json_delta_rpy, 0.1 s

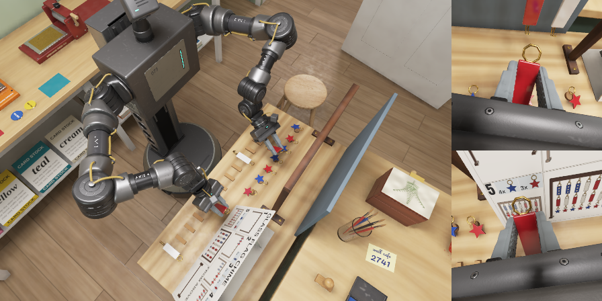R 596 -279 152, 60 4 -80, 6 -100 0, 27. L 632 44 169, 80 -19 -57, -23 -97 0, 27. Base. Camera 767 -461 1143, -28 35 -90, 80 59 -2

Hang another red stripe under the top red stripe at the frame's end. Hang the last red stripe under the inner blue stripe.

{"right": {"position": {"x": 9.7, "y": 19.7, "z": 7.0}, "rotation": {"roll": 0.3, "pitch": -2.9, "yaw": 0.3}, "grip": 0.19}, "left": {"position": {"x": 12.9, "y": 17.7, "z": 7.3}, "rotation": {"roll": -0.8, "pitch": -3.6, "yaw": -0.9}, "grip": 0.19}}
